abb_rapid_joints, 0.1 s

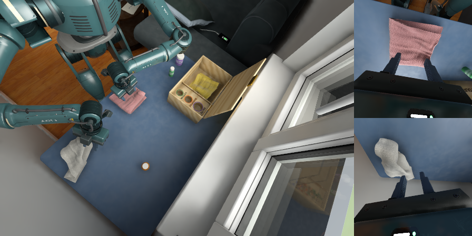R joints 81 52 -90 109 64 -101 115, 458 -302 865, 13 -40 -91, 86 50 -10, 36. L joints 75 5 -91 102 76 -97 106, 331 -40 819, -2 11 -99, -16 98 12, 62. Torso joints 334. Base. Camera 693 -198 1576, -15 33 -93, 64 75 17
T_ROB_R: MoveAbsJ [81.5,52.0,-89.8,109.5,63.6,-101.4,115.1], vmax, fine, tool0;
T_ROB_R: g_MoveTo 35.7;
T_ROB_L: MoveAbsJ [74.5,5.1,-90.8,101.6,76.3,-97.3,105.9], vmax, fine, tool0;
T_ROB_L: g_MoveTo 61.7;
Set_torso [334.4];
Set_base [0.0,0.0,0.0];

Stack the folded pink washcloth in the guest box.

T_ROB_R: MoveAbsJ [81.1,52.7,-89.5,104.5,60.5,-101.0,117.0], vmax, fine, tool0;
T_ROB_L: MoveAbsJ [73.5,0.3,-91.5,95.9,75.4,-97.0,106.2], vmax, fine, tool0;
Set_base [0.0,0.1,0.0];
